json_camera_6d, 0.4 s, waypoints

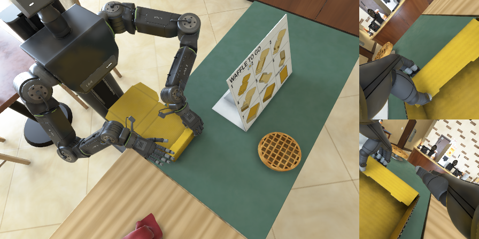R -83 126 784, 48 38 79, 77 24 -59, 31, tips 55 80 66, 23 120 82, 4 129 86, -15 122 82, -33 103 71. L 53 47 838, 12 44 89, -72 -58 38, 38, tips 13 -12 105, 18 -64 105, 3 -63 105, -11 -62 102, -23 -64 92. Base. Camera 826, -8 -41 -91
{"right": {"position": [-0.083, 0.126, 0.784], "rotation": [0.407, -0.896, 0.176, 0.775, 0.237, -0.586], "gripper": 0.031, "thumb": [0.055, 0.080, 0.066], "index": [0.023, 0.120, 0.082], "middle": [0.004, 0.129, 0.086], "ring": [-0.015, 0.122, 0.082], "little": [-0.033, 0.103, 0.071]}, "left": {"position": [0.053, 0.047, 0.838], "rotation": [-0.679, 0.690, -0.249, -0.724, -0.576, 0.380], "gripper": 0.038, "thumb": [0.013, -0.012, 0.105], "index": [0.018, -0.064, 0.105], "middle": [0.003, -0.063, 0.105], "ring": [-0.011, -0.062, 0.102], "little": [-0.023, -0.064, 0.092]}, "base": [0.000, 0.000, 0.000]}

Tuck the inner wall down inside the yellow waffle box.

{"right": {"position": [-0.083, 0.126, 0.784], "rotation": [0.407, -0.896, 0.177, 0.775, 0.237, -0.586], "gripper": 0.032, "thumb": [0.055, 0.080, 0.066], "index": [0.023, 0.120, 0.082], "middle": [0.004, 0.128, 0.086], "ring": [-0.015, 0.121, 0.083], "little": [-0.033, 0.103, 0.071]}, "left": {"position": [0.057, 0.056, 0.851], "rotation": [-0.684, 0.684, -0.253, -0.675, -0.462, 0.576], "gripper": 0.022, "thumb": [0.013, -0.021, 0.104], "index": [0.017, -0.060, 0.105], "middle": [0.003, -0.062, 0.105], "ring": [-0.011, -0.059, 0.102], "little": [-0.023, -0.060, 0.092]}, "base": [0.000, 0.000, 0.000]}
